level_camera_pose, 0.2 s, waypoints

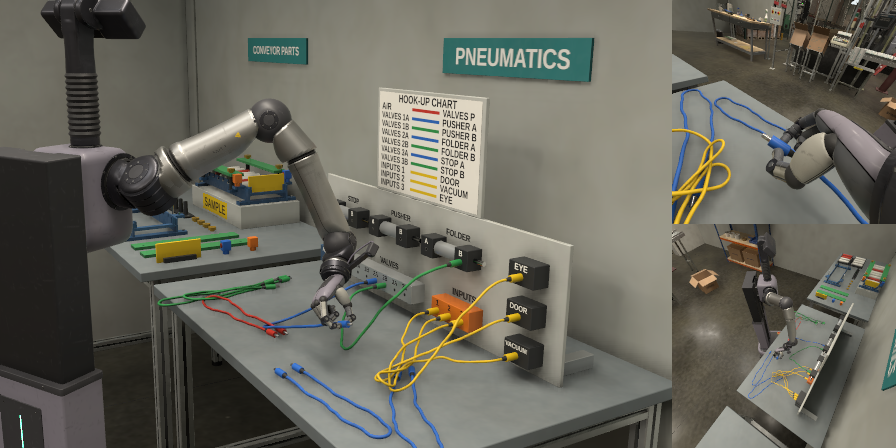R 17 546 1433, 40 80 -44, -74 0 -67, 3, tips 16 27 90, 16 47 92, 5 38 53, -8 36 47. Base. Camera 1488, 0 23 97, 100 -1 0
R504636608540580456426500433003t500500500i500500500m500500500r500500500 B500500500

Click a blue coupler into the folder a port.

R506626608551574457436500423000t501513493i502488492
